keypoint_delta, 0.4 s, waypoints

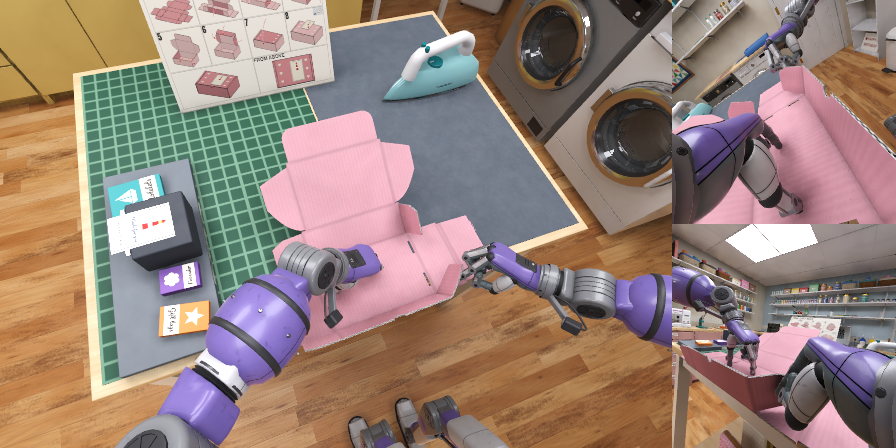R 291 666 214, -69 73 -2, -55 -50 67, 0, tips 21 44 80, 18 45 124, 6 44 74, -10 40 66. L 87 703 212, 0 100 1, -87 0 -49, 51, tips 13 -1 124, 13 -92 125, 6 -44 73, -10 -41 65. Base. Camera 719, 6 90 44, 100 -6 0

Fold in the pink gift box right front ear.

R455482521531517472526521471t500500500i499502501m500500500r500500500 L500508497496499495504500499t502500500i501500500m500500500r500500499 B500500500
